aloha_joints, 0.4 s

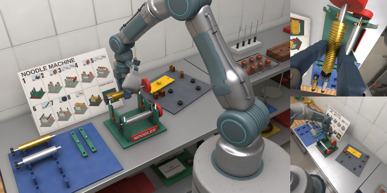R joints -5 27 105 1 48 -74, 555 44 174, 0 1 -100, -98 22 1, 31. Torso joints 233. Base. Camera -325 705 928, 62 -54 -57, -68 -73 -5
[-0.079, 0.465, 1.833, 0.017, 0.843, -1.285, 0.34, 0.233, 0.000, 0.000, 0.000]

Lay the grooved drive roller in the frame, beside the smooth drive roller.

[-0.059, 0.542, 1.868, -0.004, 0.730, -1.290, 0.00, 0.233, 0.000, 0.000, 0.000]
